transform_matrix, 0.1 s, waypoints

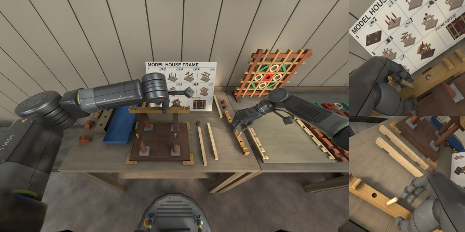R 467 -350 830, 0 0 -100, -7 100 0, 33, tips 15 23 124, 24 71 125, 6 71 125, -10 40 66, -21 39 60. L 490 43 959, 2 3 -100, -100 0 -2, 22, tips 15 -28 125, 24 -66 126, 7 -65 126, -11 -43 56, -22 -42 51. Base. Head 0 45. Camera 106 -2 1349, 66 0 -75, 0 -100 0
right matrix: -0.997 -0.072 -0.002 0.467 -0.072 0.997 -0.001 -0.350 0.002 0.000 -1.000 0.830; gripper: 0.033; thumb: 0.015 0.023 0.124; index: 0.024 0.071 0.125; middle: 0.006 0.071 0.125; ring: -0.010 0.040 0.066; little: -0.021 0.039 0.060
left matrix: 0.003 -1.000 0.023 0.490 -1.000 -0.002 0.027 0.043 -0.027 -0.023 -0.999 0.959; gripper: 0.022; thumb: 0.015 -0.028 0.125; index: 0.024 -0.066 0.126; middle: 0.007 -0.065 0.126; ring: -0.011 -0.043 0.056; little: -0.022 -0.042 0.051
base: 0.000 0.000 0.000
head: 0.000 0.786

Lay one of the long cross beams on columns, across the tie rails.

right matrix: -0.997 -0.072 -0.001 0.467 -0.072 0.997 -0.002 -0.349 0.001 -0.002 -1.000 0.830; gripper: 0.034; ring: -0.010 0.040 0.065; little: -0.021 0.039 0.059
left matrix: 0.003 -1.000 0.024 0.490 -1.000 -0.002 0.015 0.043 -0.015 -0.024 -1.000 0.960; gripper: 0.037; thumb: 0.015 -0.020 0.125; index: 0.024 -0.073 0.126; middle: 0.007 -0.073 0.126; ring: -0.011 -0.042 0.059; little: -0.022 -0.041 0.054
head: -0.001 0.783
